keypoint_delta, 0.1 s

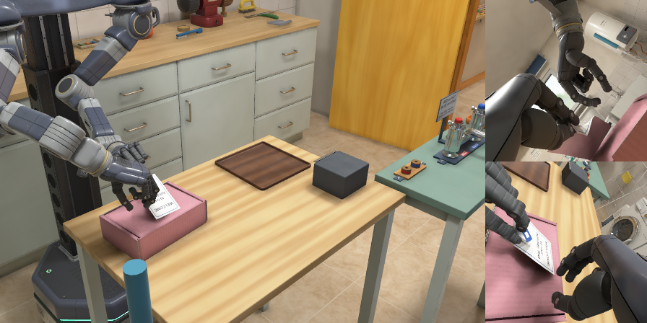R -234 612 915, 9 100 4, 91 -9 40, 21, tips 15 29 125, 24 65 126, 6 64 125, -9 41 66, -21 39 59. L -245 613 1014, 67 39 -63, -1 85 52, 0, tips 14 -41 124, 23 -47 124, 5 -48 124, -10 -43 56, -22 -42 51. Base. Camera 741, 0 48 88, 100 -1 0

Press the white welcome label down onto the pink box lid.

R500500500i500500500m500500500r500500500l500500500 L499504499499508503499509502t508486494i498506497m500506497r500500500l501501500 B500500500
